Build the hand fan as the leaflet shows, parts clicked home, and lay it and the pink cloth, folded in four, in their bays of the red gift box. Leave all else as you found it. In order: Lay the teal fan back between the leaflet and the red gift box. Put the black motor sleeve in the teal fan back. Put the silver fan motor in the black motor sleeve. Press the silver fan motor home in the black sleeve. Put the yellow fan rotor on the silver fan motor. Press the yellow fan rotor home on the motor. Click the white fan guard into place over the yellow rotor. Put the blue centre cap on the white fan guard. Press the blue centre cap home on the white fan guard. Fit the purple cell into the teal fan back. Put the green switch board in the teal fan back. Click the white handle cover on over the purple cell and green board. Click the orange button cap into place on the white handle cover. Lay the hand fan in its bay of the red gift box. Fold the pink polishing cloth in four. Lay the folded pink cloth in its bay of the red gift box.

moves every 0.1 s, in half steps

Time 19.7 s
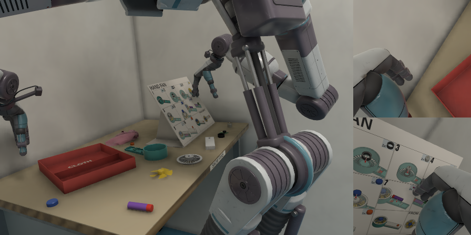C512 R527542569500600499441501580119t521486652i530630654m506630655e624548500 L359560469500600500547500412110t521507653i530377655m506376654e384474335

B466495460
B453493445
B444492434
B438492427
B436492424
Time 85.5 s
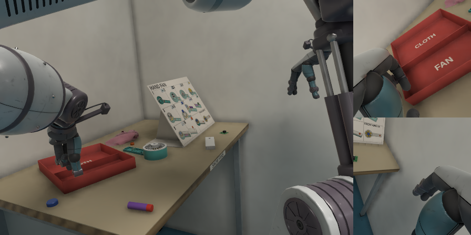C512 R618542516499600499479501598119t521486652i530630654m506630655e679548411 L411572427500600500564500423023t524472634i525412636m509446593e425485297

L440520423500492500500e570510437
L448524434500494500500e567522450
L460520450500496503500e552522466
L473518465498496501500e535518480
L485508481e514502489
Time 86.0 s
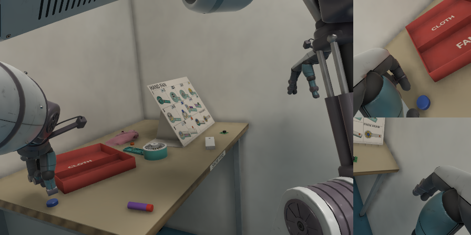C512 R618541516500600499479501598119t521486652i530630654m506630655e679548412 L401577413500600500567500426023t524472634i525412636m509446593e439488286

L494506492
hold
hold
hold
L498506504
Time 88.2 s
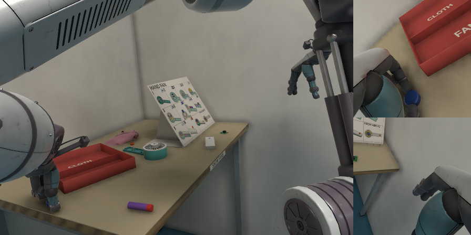C512 R618542516500600499479501598119t521486652i530630654m506630655e679548412 L399589417499600500567501426011t524464634i526419635m509446593e440498290

Lt500505499i500500499
Lt501502498i501502498m500500497
Lt501498497i501504497m500501496
Lm500500496
Lt501494498i501506498m500500496
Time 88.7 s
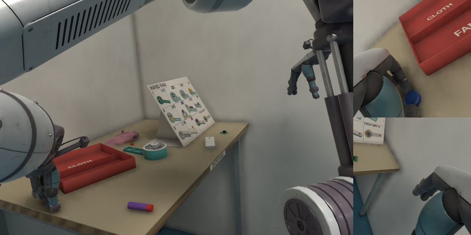C512 R618542516500600499479501598119t521486652i530630654m506630655e679548412 L399589416499600500567501426011t525465632i526421634m509446589e440497290

Lm500500496
L500492500i501506499m500500496
L501480502t500497499i500504499m500500496e493486498
L506460511t500499500i500503500m500500496e484476500
L514444522502502499500m500499497e481476505
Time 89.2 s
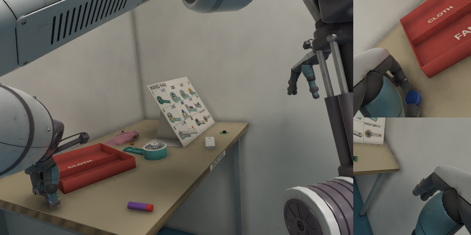C512 R618542516500600499479501598119t521486652i530630654m506630655e679548412 L400586417499600500567500426011t525465633i526421635m509446582e438495290

L525428541502506499500e473478511
L535424554500508500500m500499500e463484527
L543426571498510501500t500498499i501504498e448488541
L547436580498512501500
L550450590499514498500
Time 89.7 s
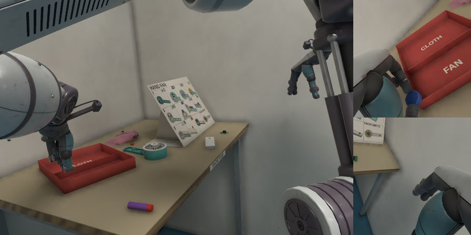C512 R618542516500600499479501598119t521486652i530630654m506630655e679548412 L409568431499600500562501421012t525465633i526421635m509445581e428491297

L555466596500516497500m500500499
L558480600500518500500t500497499e421494597
L562486599500516500500t500496498i501505498m500500498e421488603
L565492589500514500500i501506498
L567498579502510499500t500495498m500499499
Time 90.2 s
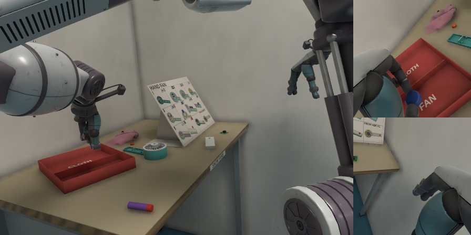C512 R618542516500600499479501598119t521486652i530630654m506630655e679548412 L423562456499600500551500414011t525465633i526421635m509445580e409490322

L562502566502506499500i501507497e447482598
L554502552t500493498i501508497e455478589
L546504543m500500499e472494571
L546504540500502497500t501493498e500542548
L549506543e528598536
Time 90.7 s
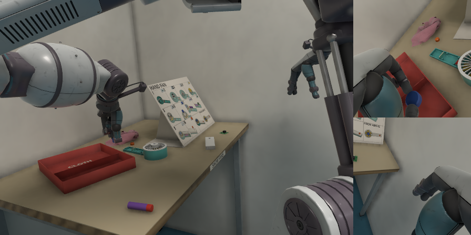C512 R618541516500600499479501598119t521486652i530630654m506630655e679547412 L436563468499600500549501413011t524465633i526422635m509444579e401490342

L557510547e550630537
L562508553500502500500e548620551
L568508561
L575518566500504500500
L572520566
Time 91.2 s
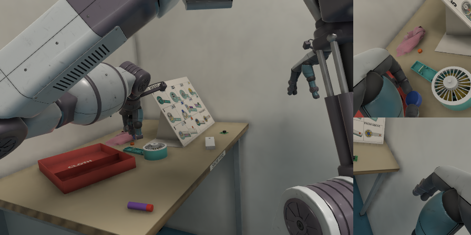C512 R618542516500600499479501598119t521486652i530630654m506630655e679548412 L453566483500600500547500412011t524465633i526422635m509444578e413519357

L563520557
L546518540
L531514527
L515508513
hold
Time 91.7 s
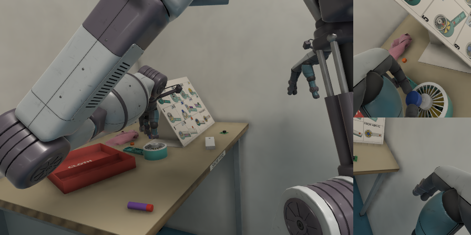C512 R618542516500600499479501598119t521486652i530630654m506630655e679548412 L464570493500600500546500411011t524465633i526422635m509444578e422532369

hold
hold
hold
L501504502
L504508505
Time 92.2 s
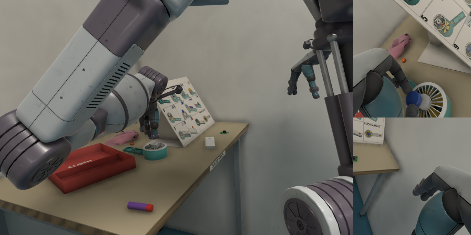C512 R618542516500600499479501598119t521486652i530630654m506630655e679548411 L464570493500600500546500411011t524465633i526422635m509444578e422532368

L506514508
L506516511
L505518506
L502518503
L500514500
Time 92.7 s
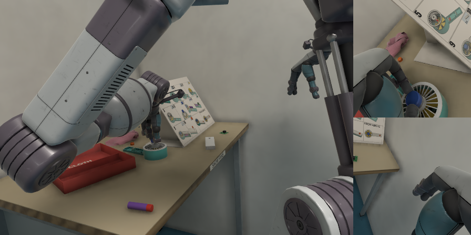C512 R618542516500600499479501598119t521486652i530630654m506630655e679548411 L465574495500600500546500411011t524465633i526422635m509444578e424534369

hold
L500502500
hold
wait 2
L499502498t501491496i501509496m500500501
L499506498t502483493i503515493m500501502
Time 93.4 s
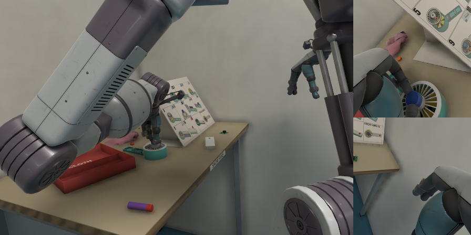C512 R618542516500600499479501598119t521486652i530630654m506630655e679548411 L465575495500600500546500411011t524465633i526422635m509444578e424535369

L500512500t503476489i504522488
L500516500
L500524500t503476489i502523488m500499499
L500528500
L502528499t506476489
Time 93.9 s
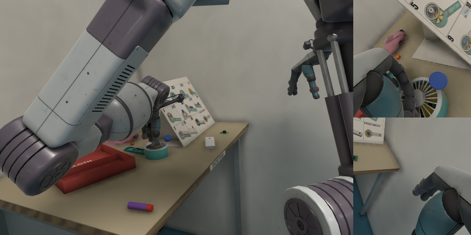C512 R618542516500600499479501598119t521486652i530630654m506630655e679548411 L465578495500600501546501411000t525453628i530436628m509444579e425535368

L500516500t502486494i501511497
Lt502488496i501509498
Lt501489497i501509498
Lt499505505i498491506m500501503
Li498489507m500501510
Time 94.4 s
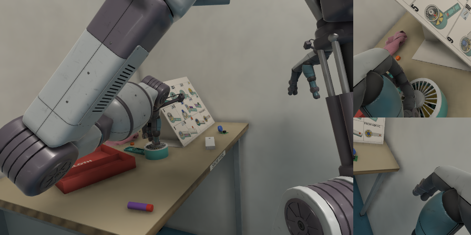C512 R618542515500600499479501598119t521486652i530630654m506630655e679548411 L466578495500600502546501411000t525453631i529436629m509445581e425535368

R497500502 L497502502500500500500i497487508
Li496486509m500500508
Li497486508m500500506
Li499496502m500500503
Lm500500502
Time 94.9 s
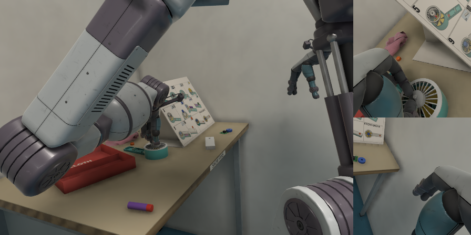C512 R618542516500600499479501598119t521486652i530630654m506630655e679548411 L465577495500600502546502411001t524457634i526425636m509445592e425535368

Li499498502
L500506500i499499502
L500510500
L500512500i500499502
R500502500 L502518499i500499502
L502524499
L503530498i499499502
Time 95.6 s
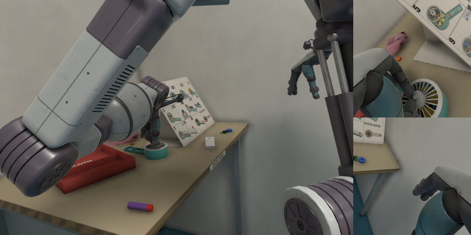C512 R618542515500600499479501598119t521486652i530630654m506630655e679548411 L465577495500600503546503411000t524457633i527426635m509445593e425535367

R500500503 L503534498
L503536498t500498499i500502500m500500499
L503536498t501494498i501506498m500500496
L503536498t502490497i502510497
Lt503485494i503514495m500500496
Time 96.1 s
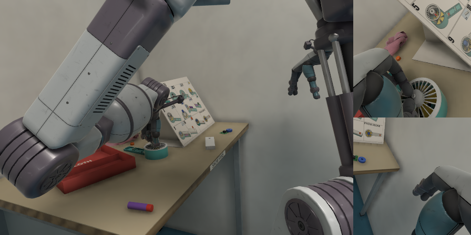C512 R618542515500600499479501598119t521486652i530630654m506630655e679548411 L465578495500600504546503411000t524453629i528430631m509445589e425536367

Lt503484494i502514495m500500496
Lt502488496i501512496m500500496
Lt502490497i502510497m500500496
L502528499t502492498i501508498m500500496
L502526499t502494499i501506499m500500496
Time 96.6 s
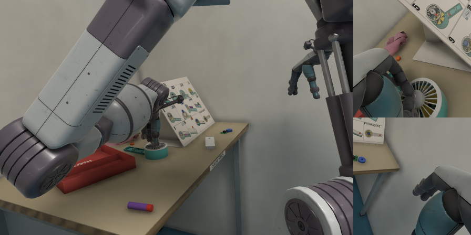C512 R618542515500600499479501598119t521486652i530630654m506630655e679548411 L465578495500600504546503411000t524452630i528430631m509445583e425536367

L503518498t501495499m500500496
L503510498t501496500i500504500
L502506499t501497500m500499498
L502502499t501499500i500503500
L503502498i500501500
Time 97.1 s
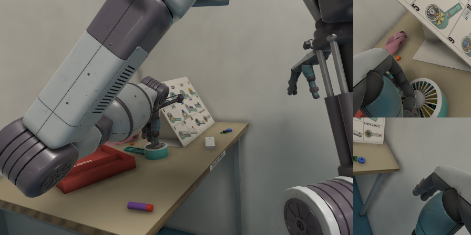C512 R618542516500600499479501598119t521486652i530630654m506630655e679548411 L465578495500600502546502411000t524452631i528431633m509444579e425536367

L503502498t500500499i500499499m500501501
hold
Lt500501500i500498500
Lt500502500i500498500
Lt500506501i499496501m500500503
Lt500510502i499492502m500500507
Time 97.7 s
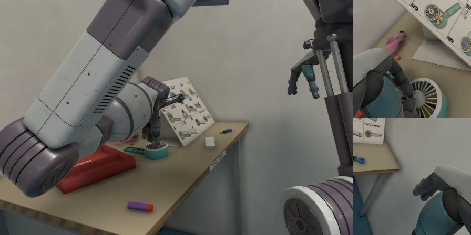C512 R618541516500600499479501598119t521486652i530630654m506630655e679548411 L465578495500600502546502411000t524456631i527427633m509445582e425536368

Lt500513502i498488502m500501509
Lt500512503i498488502m500500507
Lt500507501i498489502m500500505
Li499496501m500500503
Lt500501500i500501500
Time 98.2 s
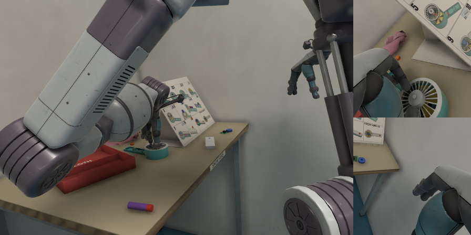C512 R618542516500600499479501598119t521486652i530630654m506630655e679548411 L465578495500600502546501411019t524468633i525412635m509446592e425536368

L500496500m500500501
L500490500
L500480500
L500472500
L501472502
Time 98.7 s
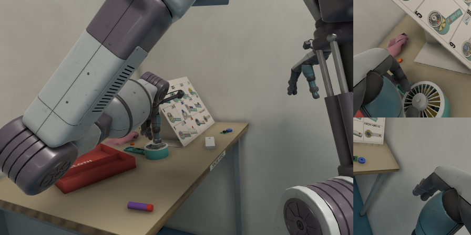C512 R618542516500600499479501598119t521486652i530630654m506630655e679548411 L465573495500600502546502411018t524469633i525414635m509446592e425535368

L500480503
L498490501
hold
L500500500
hold
Lt500496500i500504500
hold
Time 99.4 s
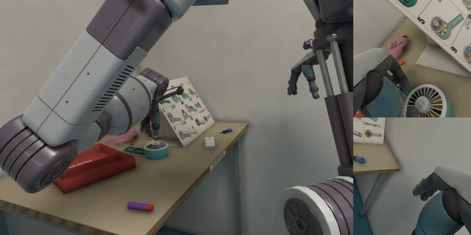C512 R618542516500600499479501598119t521486652i530630654m506630655e679548411 L465571496500600502546501411017t524468633i525415635m509446592e424535369

Lt500496500i500505500
Li500505500
Lt500498500i500505500
Lt500498500i501505500
Lt500497500i501505500
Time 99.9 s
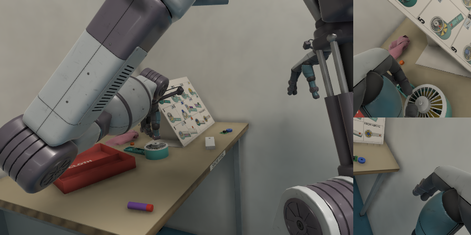C512 R618542516500600499479501598119t521486652i530630654m506630655e679548411 L465571495500600502546501411008t524463633i526423635m509446592e424535369

Lt500497500i501505500
Lt500497500i500504500
Lt500496500
Lt500496500
Lt500496499
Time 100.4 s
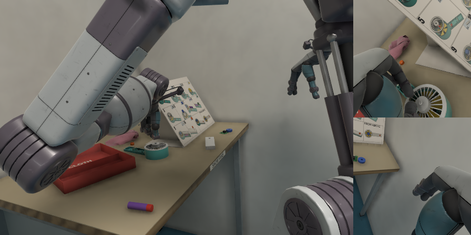C512 R618542516500600499479501598119t521486652i530630654m506630655e679548411 L465571495500600502546501411001t524459634i527429635m509446592e424535369

Lt500500499
Lt500498499i500503499m500500499
Lt500499500i500500501m500500501
Li500501500
L500502500t500500501i500499501
L500504500t500499501i500499500
L500510500t500498500
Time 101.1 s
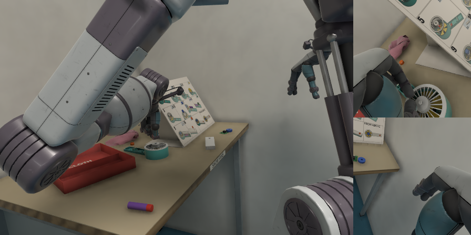C512 R618542516500600499479501598119t521486652i530630654m506630655e679548411 L465572495500600502546501411000t524456633i527429636m509446593e424535369

L500514500e499498498
L500518500
L500518500
L500520500
L500518500
